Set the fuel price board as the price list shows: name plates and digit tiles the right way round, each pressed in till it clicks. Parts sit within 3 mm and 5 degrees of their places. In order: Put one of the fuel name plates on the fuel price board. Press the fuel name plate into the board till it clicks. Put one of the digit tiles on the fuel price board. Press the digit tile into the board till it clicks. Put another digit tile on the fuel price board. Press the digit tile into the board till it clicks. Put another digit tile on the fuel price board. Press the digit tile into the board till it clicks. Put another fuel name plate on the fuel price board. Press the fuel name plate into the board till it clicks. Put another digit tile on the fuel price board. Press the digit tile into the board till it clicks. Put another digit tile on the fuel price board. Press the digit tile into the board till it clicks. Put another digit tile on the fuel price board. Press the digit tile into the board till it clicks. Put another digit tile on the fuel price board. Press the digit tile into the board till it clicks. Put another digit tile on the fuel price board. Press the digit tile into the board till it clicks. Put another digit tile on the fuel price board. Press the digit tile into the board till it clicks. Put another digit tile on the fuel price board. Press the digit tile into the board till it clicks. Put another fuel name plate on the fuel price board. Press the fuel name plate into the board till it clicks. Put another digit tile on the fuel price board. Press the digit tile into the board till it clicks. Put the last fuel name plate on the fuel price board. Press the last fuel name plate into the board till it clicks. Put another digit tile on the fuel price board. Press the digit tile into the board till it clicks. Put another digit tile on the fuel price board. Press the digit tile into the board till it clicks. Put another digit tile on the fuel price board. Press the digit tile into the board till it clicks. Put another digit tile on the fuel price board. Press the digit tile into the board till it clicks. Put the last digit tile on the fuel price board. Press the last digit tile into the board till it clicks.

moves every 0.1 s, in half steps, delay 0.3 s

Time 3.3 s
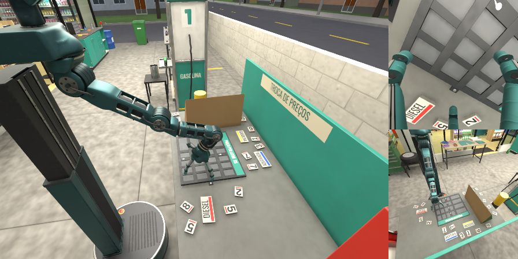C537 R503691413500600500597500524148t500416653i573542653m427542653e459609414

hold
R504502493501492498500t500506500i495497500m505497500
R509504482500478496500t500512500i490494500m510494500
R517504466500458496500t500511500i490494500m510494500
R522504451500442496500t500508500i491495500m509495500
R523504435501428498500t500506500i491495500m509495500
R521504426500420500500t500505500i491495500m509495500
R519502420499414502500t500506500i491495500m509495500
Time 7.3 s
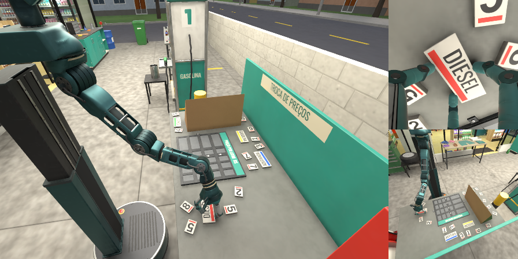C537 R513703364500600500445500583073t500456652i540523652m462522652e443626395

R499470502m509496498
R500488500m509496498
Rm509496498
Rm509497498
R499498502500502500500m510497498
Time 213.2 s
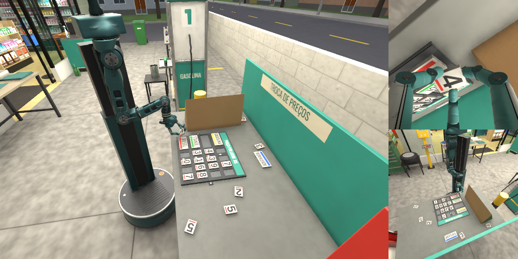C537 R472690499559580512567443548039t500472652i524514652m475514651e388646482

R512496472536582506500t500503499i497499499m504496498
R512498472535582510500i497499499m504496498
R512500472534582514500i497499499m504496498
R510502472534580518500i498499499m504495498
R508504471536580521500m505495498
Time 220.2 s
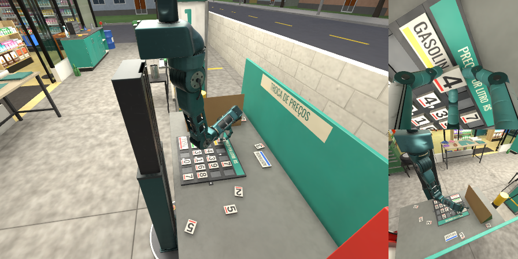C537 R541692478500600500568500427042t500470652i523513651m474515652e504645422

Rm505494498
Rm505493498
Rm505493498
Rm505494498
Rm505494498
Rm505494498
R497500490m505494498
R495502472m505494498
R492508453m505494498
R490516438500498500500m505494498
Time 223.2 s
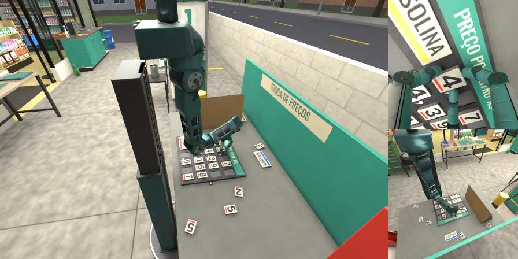C537 R539700463500600500570500428044t500468652i523513651m472516653e496646415

Ri503502500
R500494500i504502501
R500480500
R498476501t500505500i496498501m505497500
R496486499t500511500i490494500m510494500
R491498496t500512500i490494500m511494500
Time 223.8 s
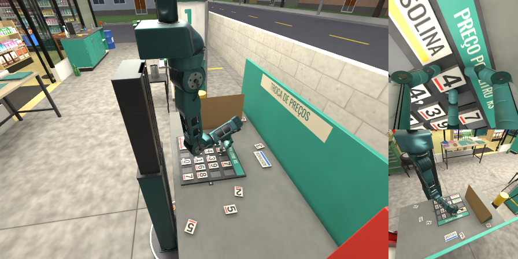C537 R539699463500600500570500428051t500466652i528516652m470517653e496646415

R491500496t500501500i498499499m503498499
R493500498t500504498i493496497m507496497
Rt500504500i497498500m503498500
R500502500t500504499i497498499m504498499
R500502500t500504499i496498498m505497498
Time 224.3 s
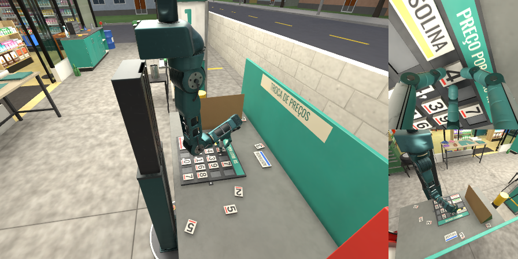C537 R538696463500600500570500428031t500476652i520512652m480512653e495646414

R500506500t500499501i501501501m499501501
R500510500t500501500i498499500m502499500
R500518500t500499501i502501502m498501502
R500524500t500501500i499499500m502499500
R500526500t500504499i496497498m505497498
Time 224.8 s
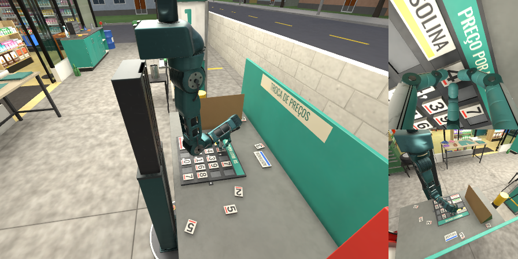C537 R538697463500600500570500428020t500480651i516509650m485509651e495646414

R500526500
hold
hold
hold
R505500495t500497501i503502501m497502501
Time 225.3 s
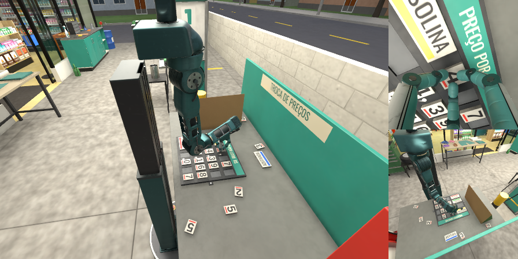C537 R537699463500600501570501429015t500482650i513508650m488507650e495646414

R507480494497500497500t500484504i515509504m485509504
R519468493502488485500t500472503i528516504m471517504
R533466491508474469500t500470501i529517502m470517502
R548468487512462451500
R558468485513452439500
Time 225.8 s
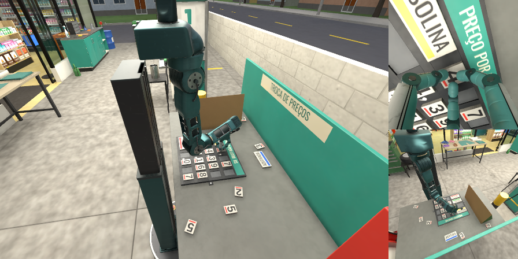C537 R538698463500600501570500429022t500478651i516509651m485509651e495646414

R564470483512448433500
R564478485507446432500
R562482486503446433500
R561484486499446432500
R558486485493446432500
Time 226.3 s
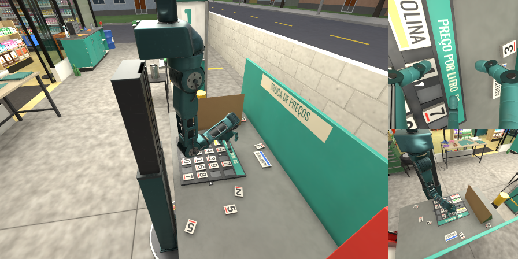C537 R551689460539591517585473454087t500448652i545526653m455526653e488646410

R558488483487446433500
R558488483479446435500
R556492484472446439500
R554494484463448444500
R551498483455448447500
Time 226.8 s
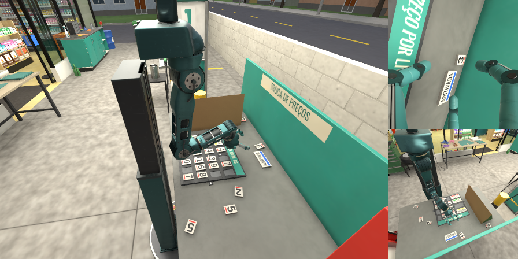C537 R568684457569559542567426494087t500448652i545526653m455526653e479645407

R547504484449448455500
R545508484443448463500
R545512484438450475500
R545514484434450484500
R544516487433450495500
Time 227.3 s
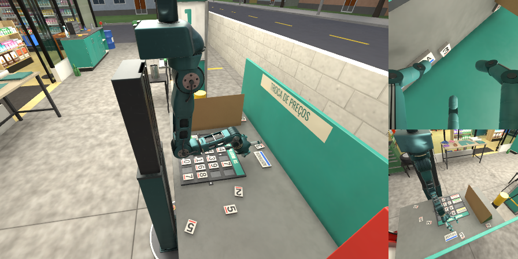C537 R581683453568543560517412544087t500448652i545526653m455526653e481646409

R540516488431450505500
R538514488430452516500
R536514489431454522500
R534514489432454526500
R532518488435454529500
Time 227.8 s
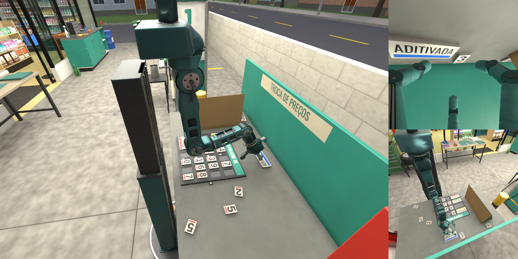C537 R591687449546570555477450583087t500448652i545526653m455526653e498646414

R530516488443460527500
R526516489453466525500
R516512492465474517500
R511508493478482512500
R503504497489492505500
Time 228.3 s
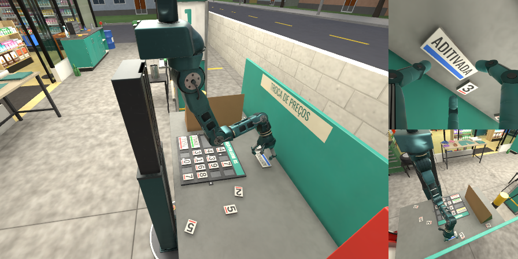C537 R599692444511598517448491585087t500448652i545526653m455526653e523639425

hold
hold
hold
R499506504502498499500
R498514507
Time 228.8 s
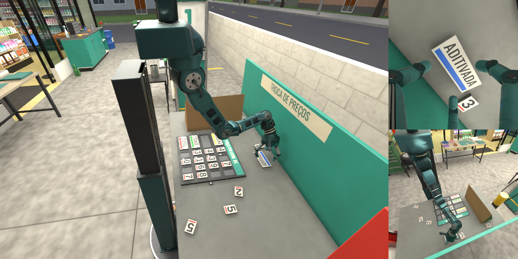C537 R601694443500600499437500578087t500448652i545526653m455526653e530635429

R497526505
R499536502
R500536500
R500528500
R500516500
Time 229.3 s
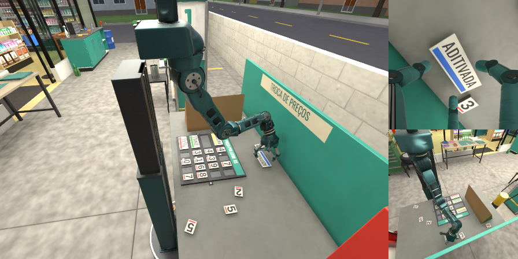C537 R601697444500600500437500577087t500448652i545526653m455526653e530635430

hold
hold
Rt500503500i498499500m502499500
Rt500509500i493496500m507496500
Rt500501500i499499500m501499500
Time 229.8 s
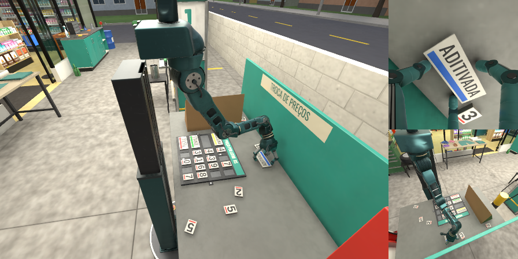C537 R601703444500600500437500577087t500448652i545526653m455526653e531635430

Rt500504499i494496499m506496499
Rt500508499i489494498m511494498
Rt500509499i489493498
R500498500t500508499i489493498m510494498
R500488500
R500478500
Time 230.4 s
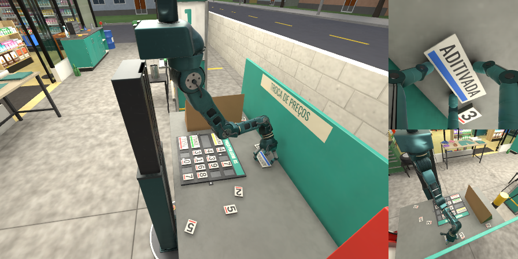C537 R601703444500600500437500577075t500455652i540523652m461522652e530635430

R500466500
R500460500
R500470500
hold
hold
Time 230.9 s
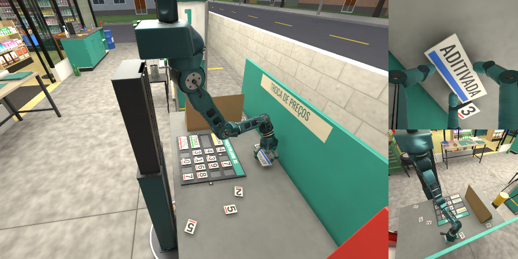C537 R601699444500600500437500577072t500457652i541523652m463521652e530635430

hold
R487490505504512499500
R472480513512526497500
R452472523521542494500
R441468528529554492500
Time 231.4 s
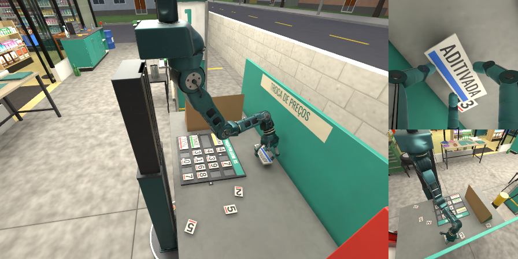C537 R601695444500600500437500578071t500457652i541523652m463521652e530635430

R431470530537562490500
R428474533545566488500
R426480534548566487500
R426484534550566487500
R426488534551566491500
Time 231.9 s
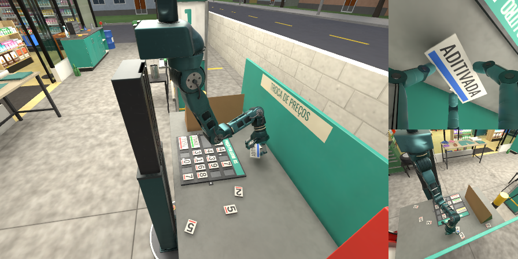C537 R588688451512597522475482595071t500457652i541523652m464521652e520640426

R426490534550566495500
R428492533546566503500
R430496533542566510500
R434500532537564517500
R434504532535562522500
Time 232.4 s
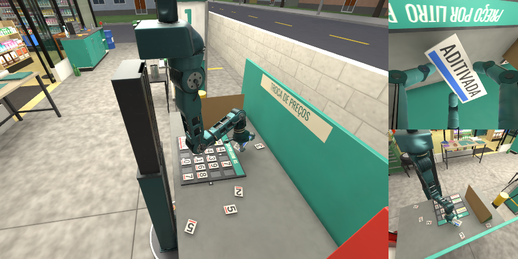C537 R570684460542579544525443578071t500457652i541523652m464521652e499646416

R434506532530562527500
R434506532525562533500
R434508532520560536500
R434508534514560538500
R432508534509560541500
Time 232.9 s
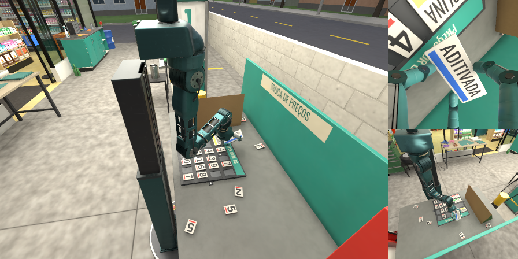C537 R553684468554575539568435532071t500457652i541523652m464521652e488646408

R431508536507562544500
R429510537504564547500
R427512537502566549500
R425518538500568549500
R425526538498568548500
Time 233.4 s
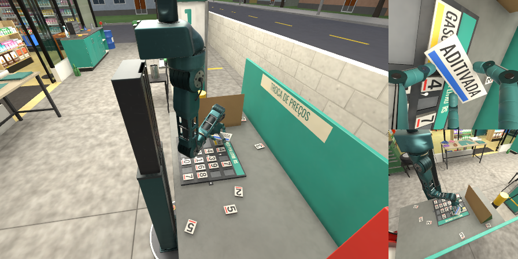C537 R535686476541589519591462482071t500457652i541523652m464521652e490646409

R432532534496562542500
R442534530496554534500
R456528522498540523500
R471520514500528515500
R487510505500514508500
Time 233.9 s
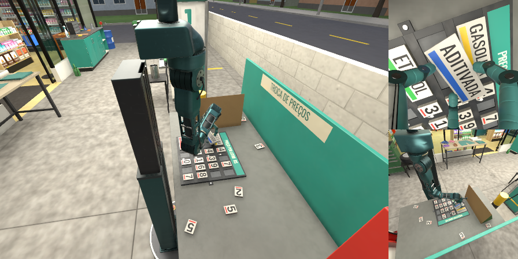C537 R516693484509600502574494433071t500457652i541523652m464521652e493646414

hold
R501500502
hold
R500502500
R500510500
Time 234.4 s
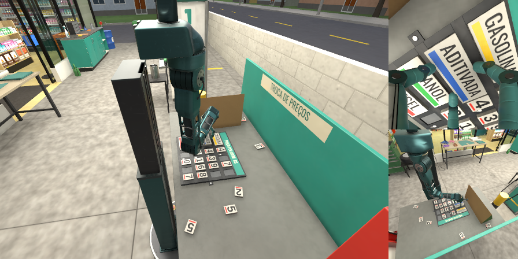C537 R511696486500600500562500421071t500457652i541523652m464521652e493646414

R500518500
R500518500
R500512500m507496499
R500506500t500503500i492495499m504498500
Rt500497500i498499500m498501500
Rt500494500i502501500m494503500
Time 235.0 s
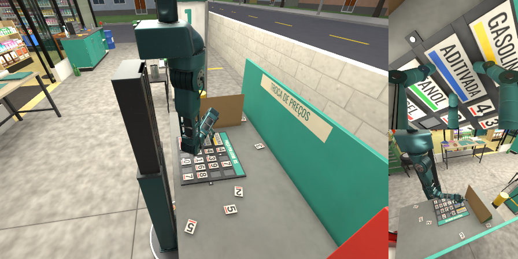C537 R511699487500600500562500421071t500457652i541523652m464521652e492646414

Rt500493500i502501500m494504500
Ri502501500m494503501
Rm497501500
Rt500500501
R500498500
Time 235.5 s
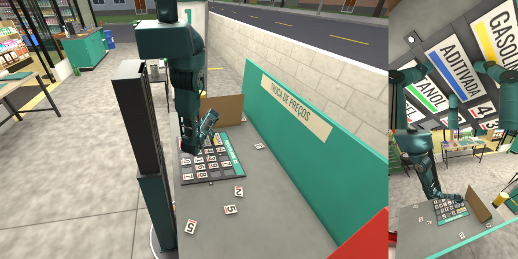C537 R511700487500600500562500421080t500452652i542524652m459524652e492646414

R500486500t500501500
R500476500t500503500i498499500m502499500
R504480501t500508500i493496500m507496500
R506492500t500512500i490494500m510494500
R509498502t500512500i490494500m510494500
R508500500t500513500i490494500m510494500
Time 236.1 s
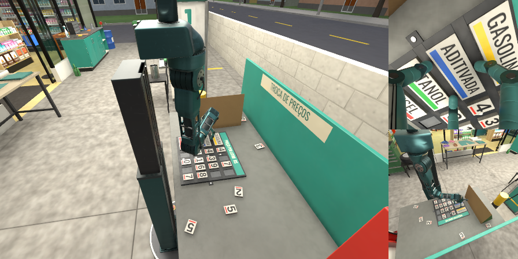C537 R511698487500600500562500421083t500451653i543525652m457525652e492646414

Rt500506500i491495500m509495500
R502502499t500505500i496497500m504498500
Rt500501500i499500500
Rt500505499i496498499m504498499
R500502500t500501500i498499500m502499500
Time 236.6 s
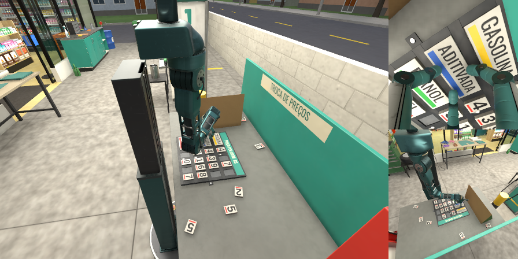C537 R512696487500600500562500421049t500468653i529517653m471517652e493646415

R500504500t500503499i497498499m503498499
R500508500t500498500i500500501m500500501
R500514500i501500500
R500522500
R500528500
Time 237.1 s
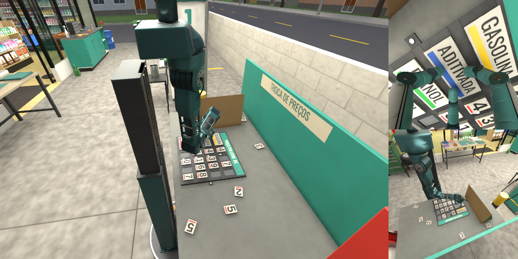C537 R512697487500600500562500421041t500472652i525514652m475515652e493646415

R500530500
Rm500500501
Rt500503500i496498500m504498500
Rt500506498i492495498m508495498
R500524500t500507498m509495498
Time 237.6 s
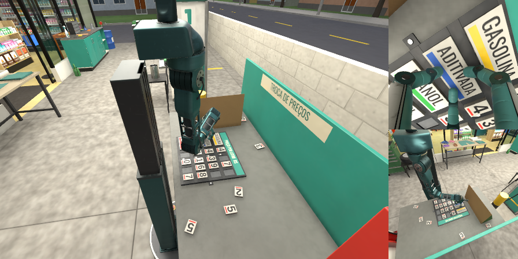C537 R513698487500600501562501421042t500471652i525514651m474515651e493646415

R499502498t500503499i496498499m505497499
R505480495497498497500t500495502i507504502m494503502
R518468491502484485500t500489502i513508503m487507503
R533466483507468471500t500489501i512507502
R545472474512452458500i507504501
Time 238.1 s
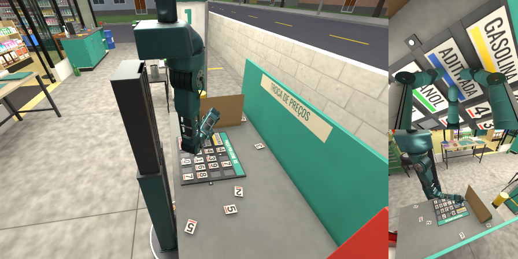C537 R512699487499600501562501422030t500474650i519511650m481511650e493646415

R557474473514442449500t500498500
R561480474512438443500
R564486477512438441500
R565492479507436440500
R567492481501436440500
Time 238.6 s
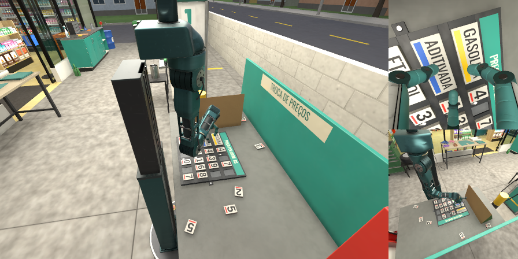C537 R522691483525596511581486443058t500462652i532519652m468518652e490646410

R567492481495436441500
R568494484489434443500
R571496488485434448500
R574496491477434452500
R577498493471434458500
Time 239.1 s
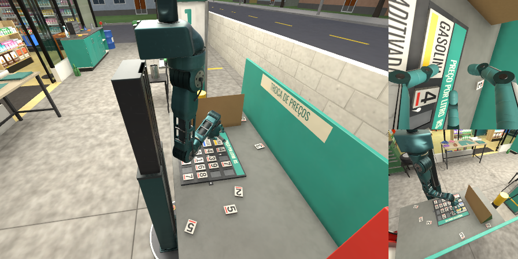C537 R540688478555574539582444490058t500462652i532519652m468518652e484645401

R579500492466432463500
R579500494460432471500
R579502494455432477500
R580504496448432482500
R580506498444434490500
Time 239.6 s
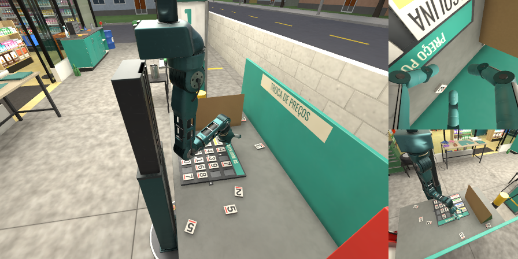C537 R559687476552562559544422544058t500462652i532519652m468518652e486646407

R579504500441434497500
R577506501440436501500
R576510499441436503500
R576514497443434504500
R573516496446432506500
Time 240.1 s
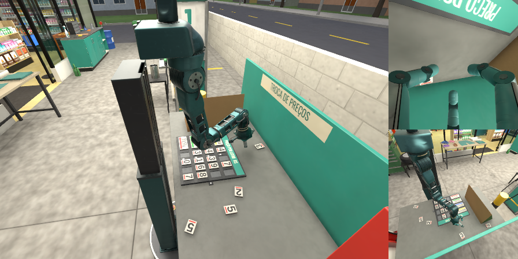C537 R578689474526582551494449586058t500462652i532519652m468518652e508644423

R569516495450434505500
R553514497461448502500
R534510497475464500500
R518506499487478499500
R510502499494486500500
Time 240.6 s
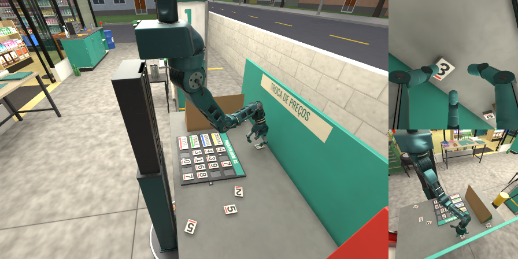C537 R597692472502599513443490582058t500462652i532519652m468518652e532631440

hold
hold
hold
R497508505500496500500
R495514505500492500500
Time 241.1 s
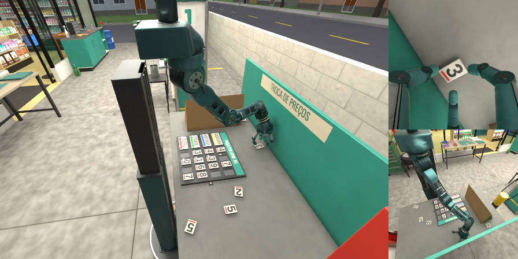C537 R602694471500600500428500570058t500462652i532519652m468518652e537626445

R495528505500492500500
R499536502
R500536500
R500528500
R500516500
